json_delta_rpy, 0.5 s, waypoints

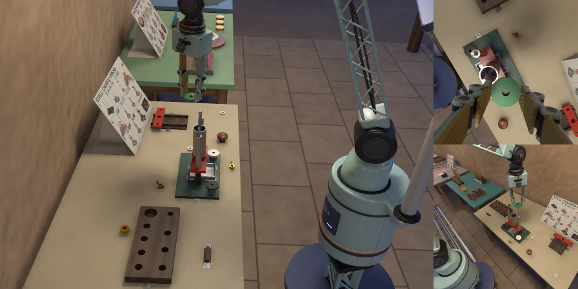R 628 -305 371, 1 -2 -100, 64 -77 2, 51. Base. Camera 932 1166 1185, -22 -79 -57, -97 24 4

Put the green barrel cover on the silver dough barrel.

{"arm": {"position": {"x": -12.7, "y": 47.7, "z": 18.7}, "rotation": {"roll": 0.9, "pitch": 0.5, "yaw": 0.1}, "grip": 0.24}, "base": {"forward": 0.1, "left": 0.1, "turn_left": 0.0}}
